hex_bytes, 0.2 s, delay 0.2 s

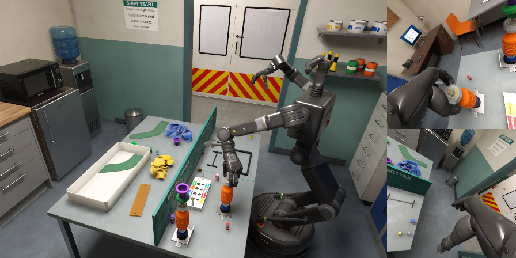R 498 617 1716, 0 100 0, -77 0 64, 96, tips 15 -12 123, 21 106 124, 4 106 125, -13 107 122, -28 104 102. L 190 801 898, 0 100 0, -32 0 95, 55, tips 15 -12 124, 24 -82 125, 6 -81 125, -10 -41 65, -21 -39 59. Base. Camera 1009, 1 50 86, 100 -3 0

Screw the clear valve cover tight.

7F57FE8018008008000008008008008008008008008008008008008008008008007F87FA7FB8008008006DF800800800800800800800800800800800800800800800800800800
